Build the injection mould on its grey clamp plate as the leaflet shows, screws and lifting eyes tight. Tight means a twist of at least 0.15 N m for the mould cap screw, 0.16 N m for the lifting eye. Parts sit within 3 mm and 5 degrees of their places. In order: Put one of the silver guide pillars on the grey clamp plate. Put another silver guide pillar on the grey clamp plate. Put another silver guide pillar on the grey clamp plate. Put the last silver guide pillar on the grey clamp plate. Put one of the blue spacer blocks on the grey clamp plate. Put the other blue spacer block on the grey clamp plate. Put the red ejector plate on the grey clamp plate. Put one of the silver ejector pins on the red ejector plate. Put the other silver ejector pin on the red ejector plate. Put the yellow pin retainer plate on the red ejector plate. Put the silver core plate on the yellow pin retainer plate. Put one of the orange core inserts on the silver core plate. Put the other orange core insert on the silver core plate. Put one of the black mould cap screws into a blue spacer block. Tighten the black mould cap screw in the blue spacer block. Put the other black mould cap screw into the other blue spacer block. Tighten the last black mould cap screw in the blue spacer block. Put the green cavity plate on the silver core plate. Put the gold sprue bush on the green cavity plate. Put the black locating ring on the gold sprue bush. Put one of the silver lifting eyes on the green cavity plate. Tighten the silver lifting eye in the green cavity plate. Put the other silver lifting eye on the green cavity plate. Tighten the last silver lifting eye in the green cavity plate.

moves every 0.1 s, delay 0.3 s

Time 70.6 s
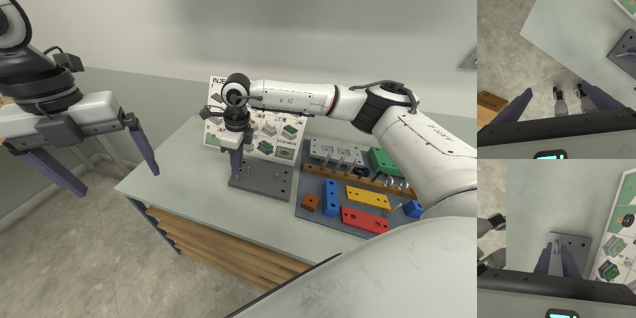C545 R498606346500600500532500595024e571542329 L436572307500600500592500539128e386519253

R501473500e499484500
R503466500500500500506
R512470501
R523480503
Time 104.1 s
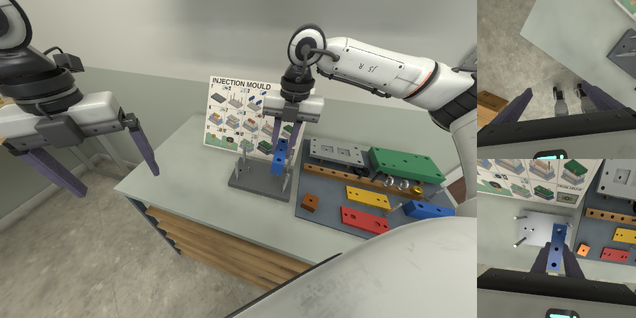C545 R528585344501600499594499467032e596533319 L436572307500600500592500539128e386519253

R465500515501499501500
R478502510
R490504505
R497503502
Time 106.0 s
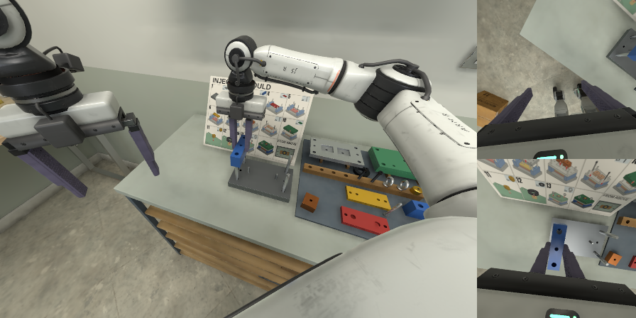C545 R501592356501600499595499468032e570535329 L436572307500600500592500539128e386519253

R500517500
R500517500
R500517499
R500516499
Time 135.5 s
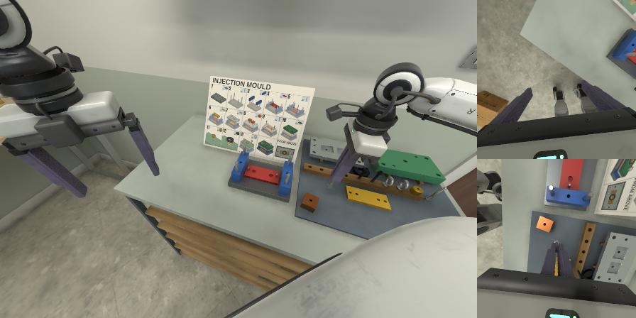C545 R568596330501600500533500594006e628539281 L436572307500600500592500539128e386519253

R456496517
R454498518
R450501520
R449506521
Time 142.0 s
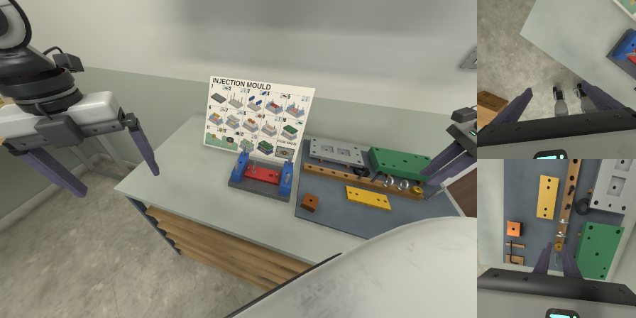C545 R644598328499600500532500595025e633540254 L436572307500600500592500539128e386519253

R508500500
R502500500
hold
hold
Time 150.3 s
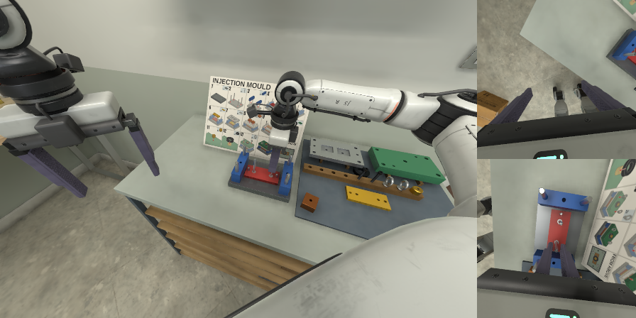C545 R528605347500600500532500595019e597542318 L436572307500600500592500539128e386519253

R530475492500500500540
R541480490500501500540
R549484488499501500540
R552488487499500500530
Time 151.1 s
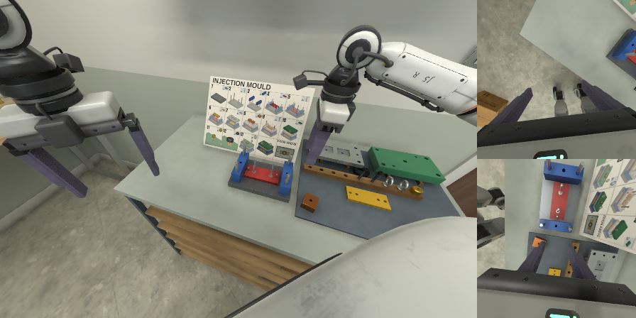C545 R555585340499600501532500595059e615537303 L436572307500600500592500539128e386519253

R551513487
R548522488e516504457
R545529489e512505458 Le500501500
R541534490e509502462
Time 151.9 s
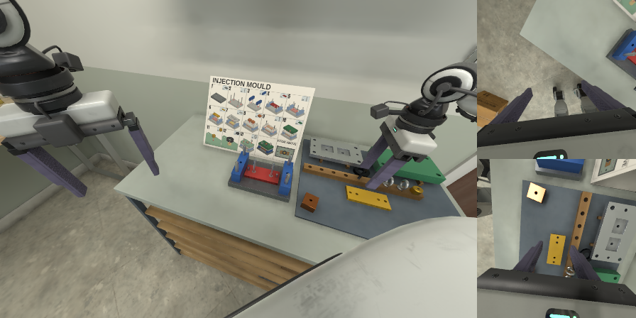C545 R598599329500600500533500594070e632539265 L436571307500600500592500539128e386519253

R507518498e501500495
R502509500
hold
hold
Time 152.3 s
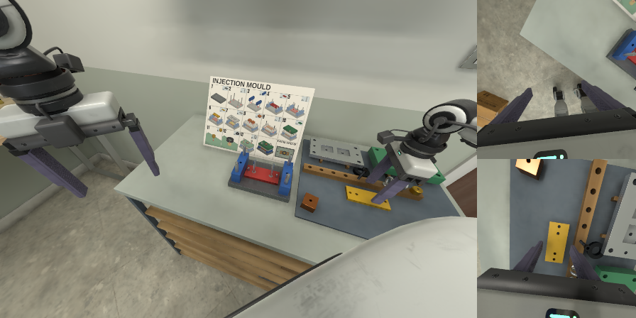C545 R607612327499600500534500594070e633540256 L436572307500600500592500539128e386519253

hold
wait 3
R500503500
R500508500
R499513500
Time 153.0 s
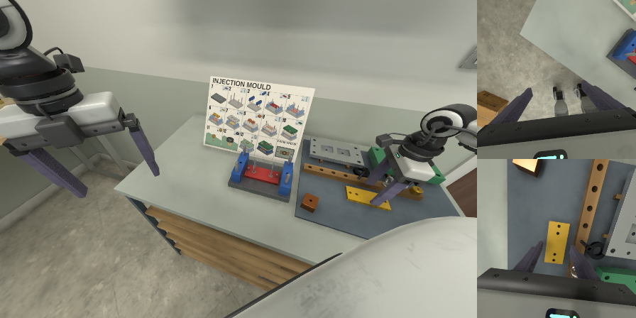C545 R608615327500600500534500594070e633540256 L436572307500600500592500539128e386519253

R499515500
R500512500
R500508500
R500504500
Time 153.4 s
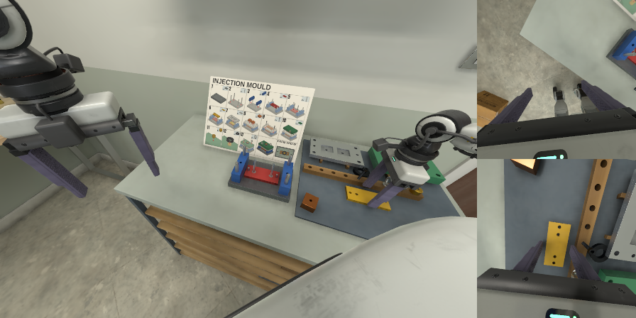C545 R607619327500600500534500594070e633539257 L436572307500600500592500539128e386519253

hold
hold
R500500500500500500460
R500500500500500500460
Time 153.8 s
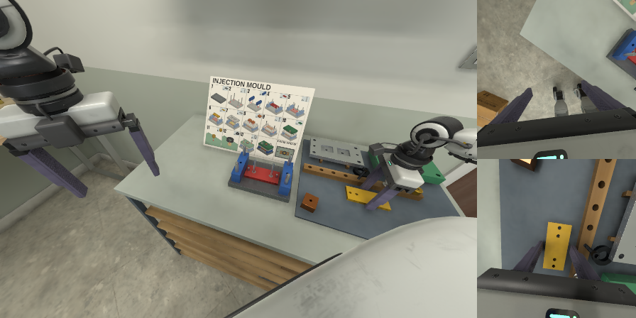C545 R608622327500600500534500594070e633539258 L436572307500600500592500539128e386519253

R500500500499500500460
R500500500499500500460
R500500500500500500490
R500500500500500499490
R500500500500500499490
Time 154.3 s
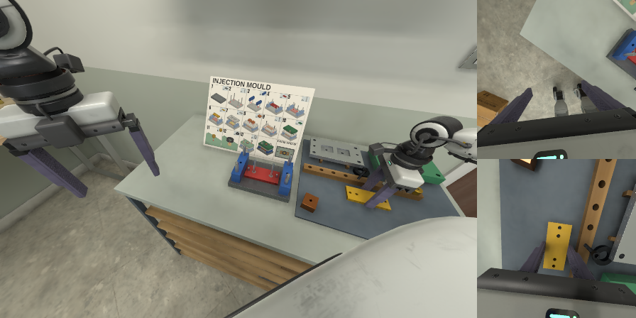C545 R608622327500600500534500594055e633539258 L436572307500600500592500539128e386519253

R500500500500500500500
hold
R500500500
hold
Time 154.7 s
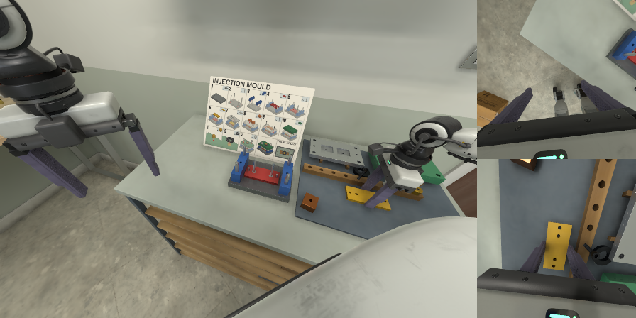C545 R608622327500600500534500594055e633539258 L436572307500600500592500539128e386519253

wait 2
R500494500
R499486500
R495478501
R489473503e500503504
R476474507e499504514
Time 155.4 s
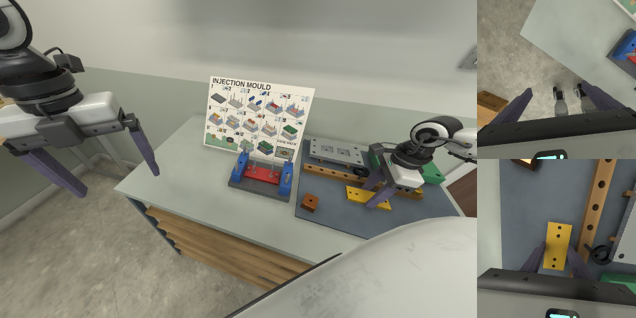C545 R608622327500600500534500594055e633539258 L436572307500600500592500539128e386519253

R463478510e498503525
R455479512
R452479512
R452479512
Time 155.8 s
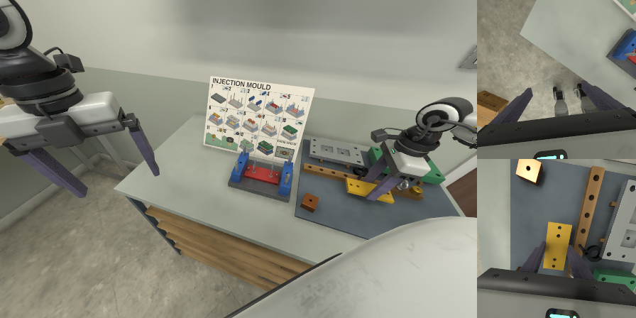C545 R602611328500600500534500594055e633540260 L436572307500600500592500539128e386519253

R452478512500499501500
R451478512
R451480513
R450485513
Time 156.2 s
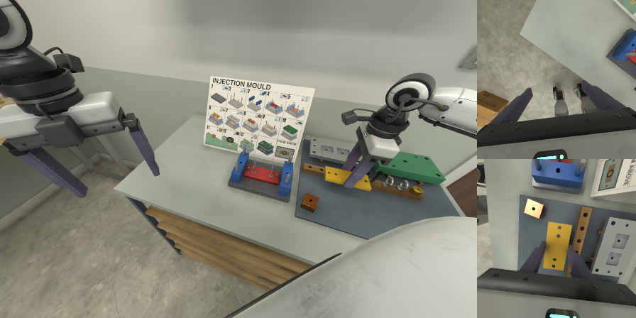C545 R584602333501600500534500594055e629540277 L436572307500600500592500539128e386519253

R449491513500499500500
R448496513e466493540
R448499513
R448499514
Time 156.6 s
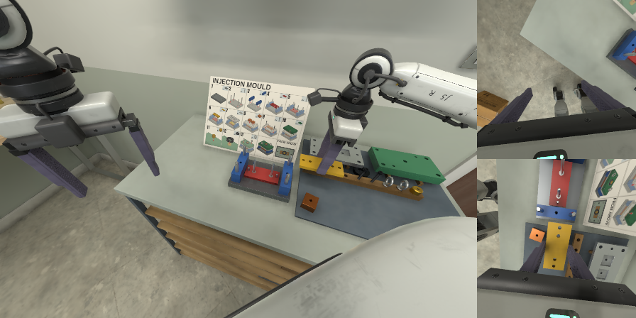C545 R560593339500600499533500594055e620538297 L436572307500600500592500539128e386519253

R450501513
R457503511
R467505508
R480508505
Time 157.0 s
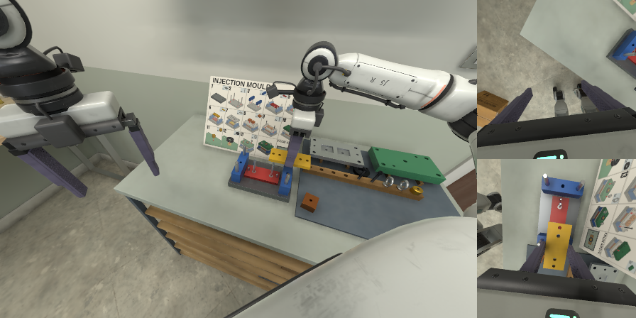C545 R537592345501600499533501595055e603536314 L436572307500600500592500539128e386519253

R491511503
R497507501
hold
R500499500
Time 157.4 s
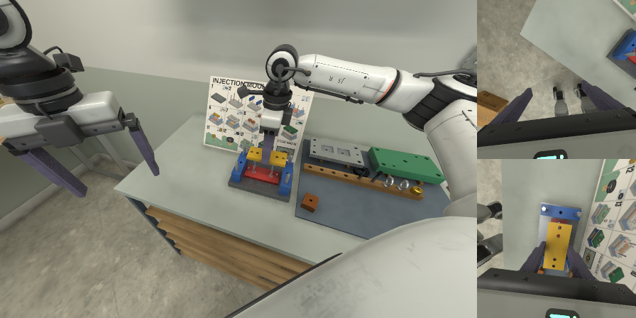C545 R522594349501600499532500595055e591536322 L436572307500600500592500539128e386519253

hold
hold
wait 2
R500503499
R500507499
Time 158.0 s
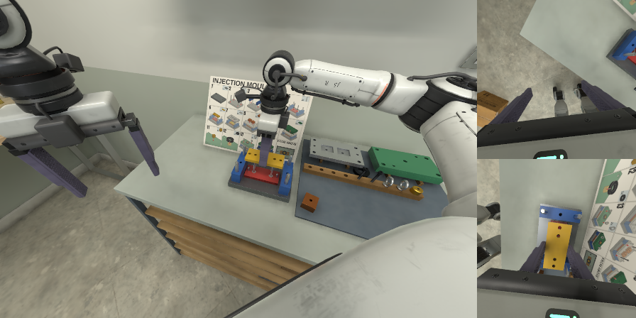C545 R521596350500600500532500595055e590537322 L436572307500600500592500539128e386519253

R500509500501499500500
R500510500
R500514500
R500517500
R500519500
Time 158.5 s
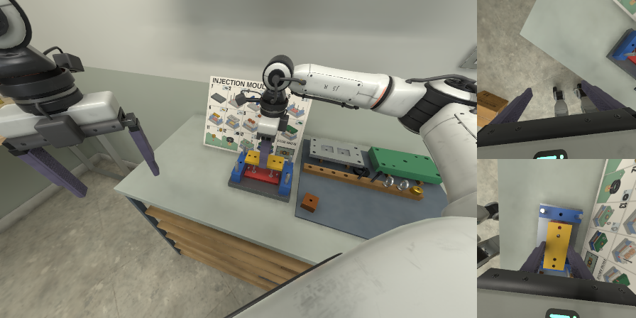C545 R521599350500600500532500595055e590538322 L436572307500600500592500539128e386519253

R500520500
R500520500
R500518500
R500513500
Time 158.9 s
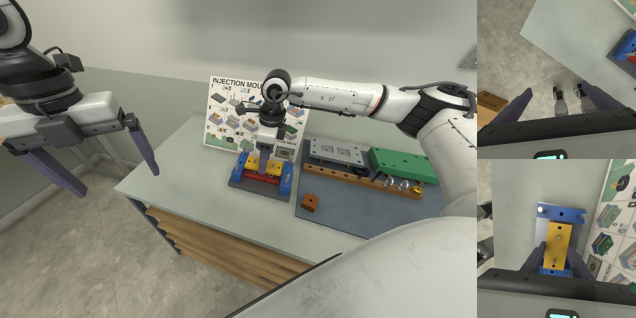C545 R521605349500600500532500595055e591541322 L436572307500600500592500539128e386519253

R500508500500500501500
hold
R501501500
R500501500
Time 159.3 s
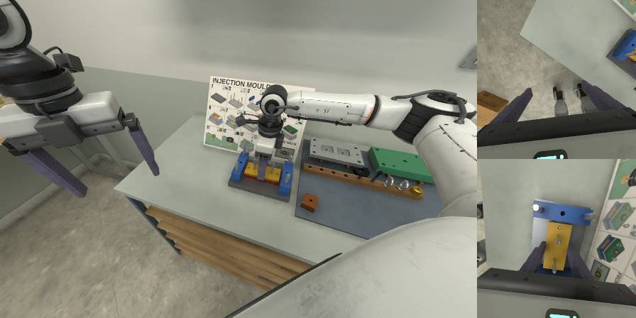C545 R521614349500600500532500595055e591544322 L436572307500600500592500539128e386519253

hold
R500502500500500500513
hold
hold
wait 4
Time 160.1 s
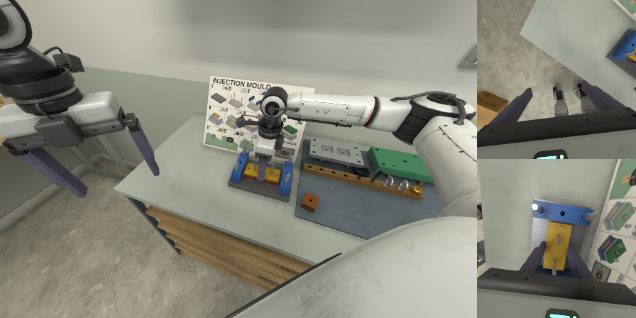C545 R521615350500600500532500595061e591544322 L436572307500600500592500539128e386519253

hold
R500492500
R501484500
R507473497
R514463495500500500540
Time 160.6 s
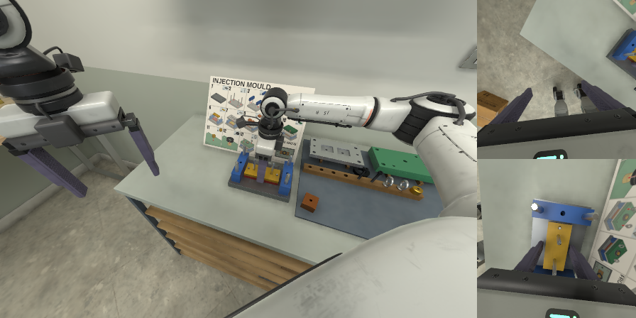C545 R521615349500600500532500595068e591545322 L436572307500600500592500539128e386519253

R523461491500500500540e519483489 Le500499500
R528466489499500500540
R526477490499500499540
R524487492500500499540
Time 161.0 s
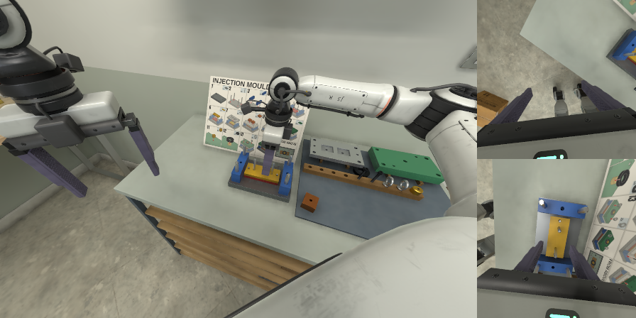C545 R524604348499600500532500595068e594541320 L436572307500600500592500539128e386519253

R531494493500501500540
R541499493499501500521
R548505495
R552510500
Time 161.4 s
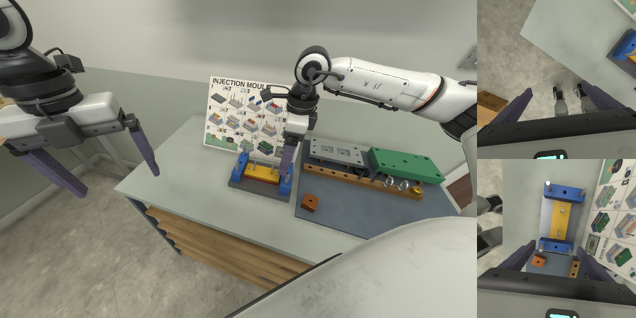C545 R535593344500600501532500595106e604537314 L436572307500600500592500539128e386519253

R553513507
R552514513500501499500
R550514519
R547514525
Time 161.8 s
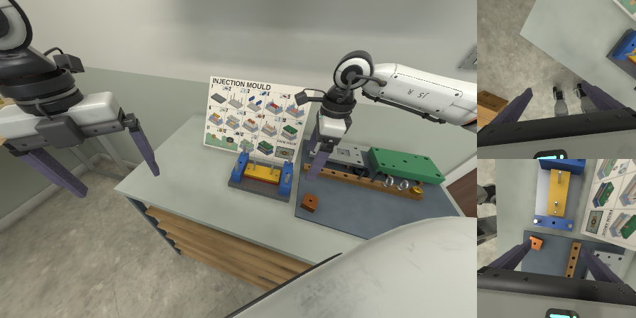C545 R559596343499600500533500595127e617538300 L436572307500600500592500539128e386519253

R543514531
R540514536
R536513541501501499500
R531512544
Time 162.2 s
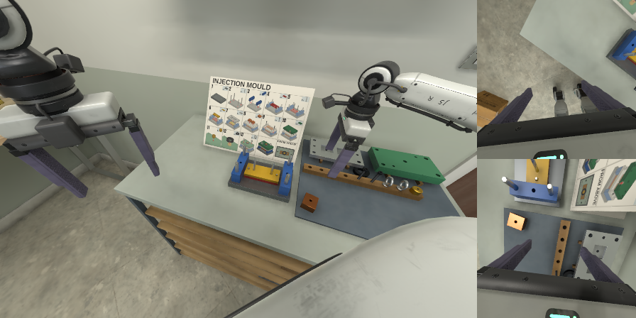C545 R580602352500600499533501594127e623540291 L436572307500600500592500539128e386519253

R526510544e482501527
R521509540e480500527
R515506530e483501521
R508503519e489500514
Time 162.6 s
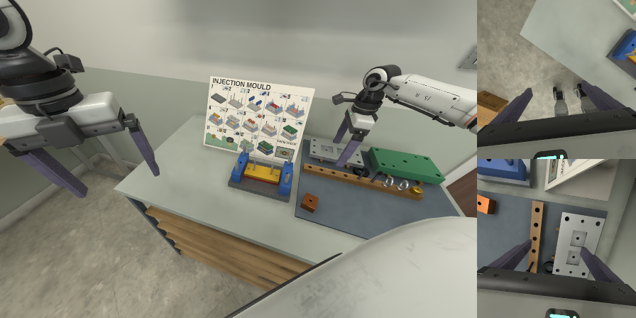C545 R596608369500600499534501594127e620541297 L436572307500600500592500539128e386519253

R503501510
hold
hold
hold
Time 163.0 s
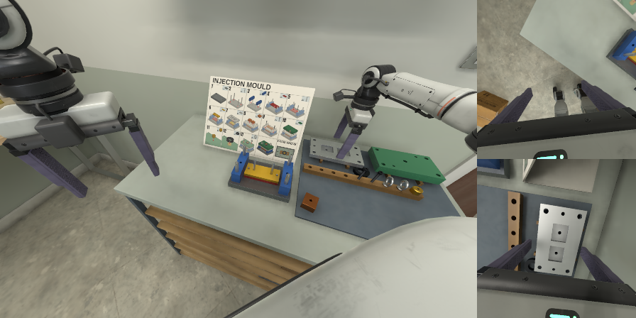C545 R602610380500600499534501594127e612541306 L436572307500600500592500539128e386519253

hold
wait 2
R500504500
R500509500
R500515500
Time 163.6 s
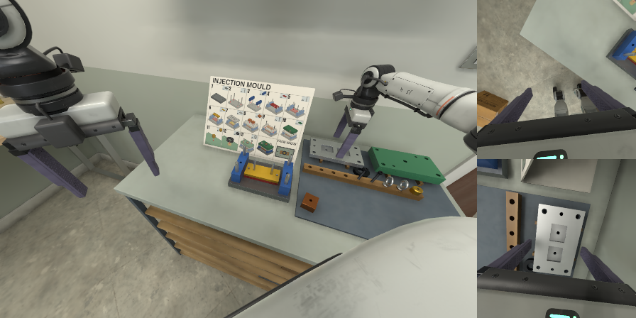C545 R602610381500600500534500594127e612541306 L436572307500600500592500539128e386519253

R499518500500501500500
R500515500
R500510500
R500505500
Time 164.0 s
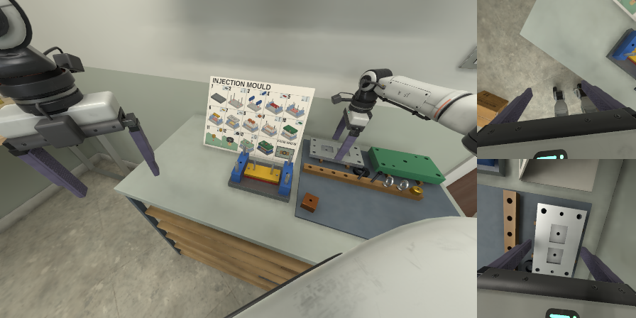C545 R602614381500600500534500594127e612542306 L436572307500600500592500539128e386519253

hold
hold
R500500500500500500460
R500500500500500500460
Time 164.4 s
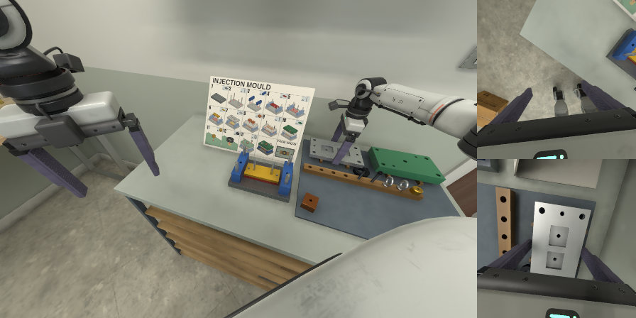C545 R602618381500600500535500594127e611543307 L436572307500600500592500539128e386519253

R500500500500500500460
hold
R500500500500500500460
R500500500500500500490
R500500500500500500490
R500500500500500500490
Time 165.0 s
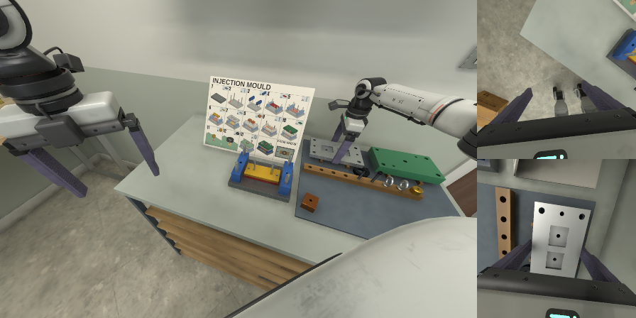C545 R602618381500600500535500594120e611543307 L436572307500600500592500539128e386519253

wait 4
R500494500
R499487499
R496477493
R492470485
R488462477
R484459471500499501500
R480466465
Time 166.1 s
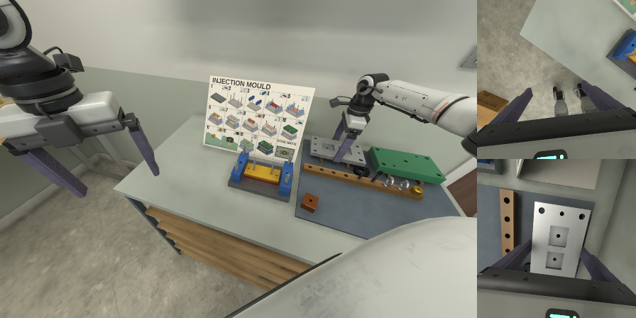C545 R601614379501600500535500594120e613542305 L436572307500600500592500539128e386519252

R475474462
R470479462
R466482464
R461486466
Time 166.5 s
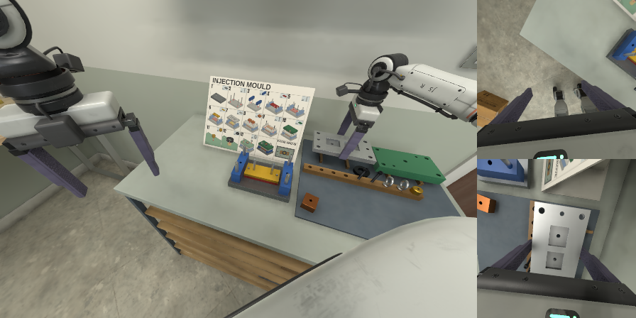C545 R595600367500600501534499594120e620539296 L436572307500600500592500539128e386519253

R457489470
R453493475499499501500
R450496480
R448497486e481497526
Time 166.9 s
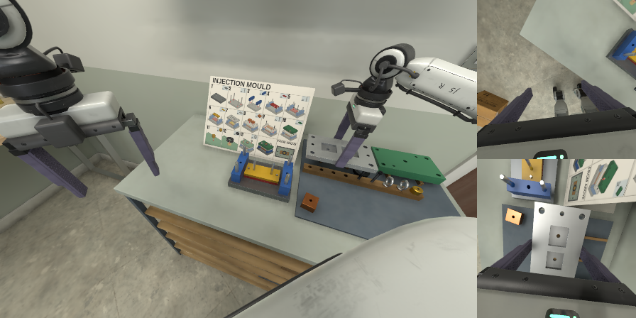C545 R580593352501600501535499594120e623539291 L436572307500600500592500539128e386519253

R447497492500499500500e477495530
R447497499e472494533
R447497504500499501500e465495535
R448497509e462495533
